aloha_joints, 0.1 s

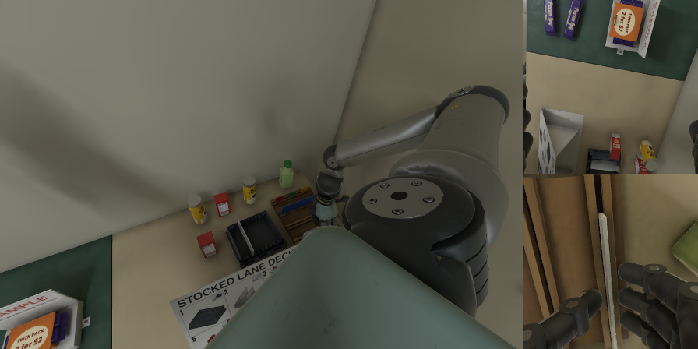R joints 56 92 -102 110 -50 -10 -56, 244 -505 66, -9 4 -99, -93 36 10, 12, tips 0 -16 145, 23 15 147, 0 14 147, -23 14 147. L joints 144 29 -134 94 -76 45 -53, 541 241 517, 0 0 -100, 97 -26 0, 126, tips 0 76 145, 23 -74 147, 0 -74 147, -23 -74 147. Torso joints 923. Base. Head -46 47. Camera 110 -59 798, 47 -48 -74, -72 -70 0
[2.517, 0.500, -2.333, 1.634, -1.330, 0.783, -0.920, 1.00, 0.000, 0.076, 0.145, 0.023, -0.074, 0.147, 0.000, -0.074, 0.147, -0.023, -0.074, 0.147, 0.983, 1.612, -1.784, 1.922, -0.880, -0.174, -0.969, 0.09, 0.000, -0.016, 0.145, 0.023, 0.015, 0.147, 0.000, 0.014, 0.147, -0.023, 0.014, 0.147, 0.923, 0.000, 0.000, 0.000, -0.798, 0.827]

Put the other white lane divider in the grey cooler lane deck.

[2.518, 0.501, -2.333, 1.636, -1.330, 0.782, -0.919, 1.00, 0.000, 0.076, 0.145, 0.023, -0.074, 0.147, 0.000, -0.074, 0.147, -0.023, -0.074, 0.147, 0.974, 1.610, -1.791, 1.922, -0.857, -0.185, -0.972, 0.01, 0.000, -0.011, 0.145, 0.023, 0.010, 0.147, 0.000, 0.007, 0.147, -0.023, 0.008, 0.147, 0.923, 0.000, 0.000, 0.000, -0.797, 0.827]
